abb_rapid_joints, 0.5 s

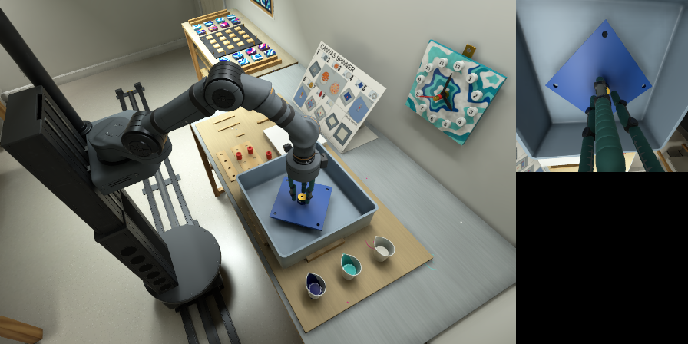R joints 50 -21 53 84 -13 50 3, 541 -332 908, 0 0 -100, -71 -71 0, 38. Torso joints 829. Base. Camera 228 -807 1737, 21 60 -77, 90 -43 -9
MoveAbsJ [50.2,-21.2,53.2,83.9,-13.1,49.9,3.0], vmax, fine, tool0;
g_MoveTo 37.5;
Set_torso [829.1];
Set_base [0.0,0.0,0.0];

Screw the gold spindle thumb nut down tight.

MoveAbsJ [56.9,-30.1,54.5,80.6,-13.9,52.3,-55.1], vmax, fine, tool0;
Set_base [0.0,-0.1,0.0];
